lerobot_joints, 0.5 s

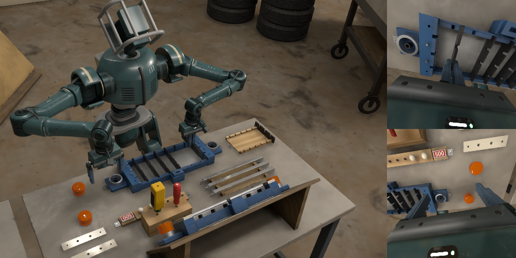R joints 100 70 -91 114 -84 95 -135, 401 -316 202, 0 1 -100, 0 -100 -1, 110. L joints 79 45 -90 129 79 -89 78, 332 142 97, 0 1 -100, -10 -99 -1, 4. Torso joints 442. Base. Camera 1432 -777 1296, -60 51 -61, 60 80 7
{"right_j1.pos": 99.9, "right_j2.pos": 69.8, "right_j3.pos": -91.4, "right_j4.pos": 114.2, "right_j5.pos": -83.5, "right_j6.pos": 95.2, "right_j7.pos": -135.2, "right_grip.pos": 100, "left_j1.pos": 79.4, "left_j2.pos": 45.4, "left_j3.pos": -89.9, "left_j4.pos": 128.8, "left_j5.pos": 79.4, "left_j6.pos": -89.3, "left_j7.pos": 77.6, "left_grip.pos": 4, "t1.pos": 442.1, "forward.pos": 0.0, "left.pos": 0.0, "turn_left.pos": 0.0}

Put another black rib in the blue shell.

{"right_j1.pos": 99.8, "right_j2.pos": 69.9, "right_j3.pos": -91.4, "right_j4.pos": 114.1, "right_j5.pos": -83.5, "right_j6.pos": 95.2, "right_j7.pos": -135.3, "right_grip.pos": 100, "left_j1.pos": 76.2, "left_j2.pos": 37.1, "left_j3.pos": -91.8, "left_j4.pos": 125.9, "left_j5.pos": 75.1, "left_j6.pos": -88.5, "left_j7.pos": 83.4, "left_grip.pos": 0, "t1.pos": 442.1, "forward.pos": -0.2, "left.pos": 0.0, "turn_left.pos": 0.0}
